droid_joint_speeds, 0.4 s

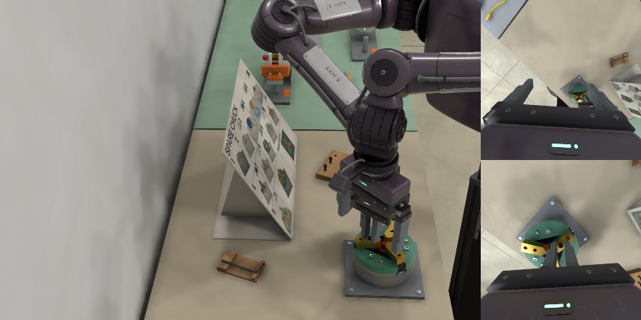R joints 96 19 -127 121 -56 -12 -1, 311 -76 111, 0 0 -100, 12 -99 0, 15. L joints 125 19 -116 91 -76 32 159, 506 81 367, 0 0 -100, 0 -100 0, 110. Torso joints 882. Base. Camera 1168 626 1161, -47 -64 -61, -78 63 -5

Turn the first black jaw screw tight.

[0.01, -0.02, -0.02, 0.00, 0.02, 0.00, -2.00, 0.87, -0.01, 0.00, 0.00, 0.00, 0.00, -0.01, 0.00, 0.00, 0.003, 0.000, 0.000, 0.000]
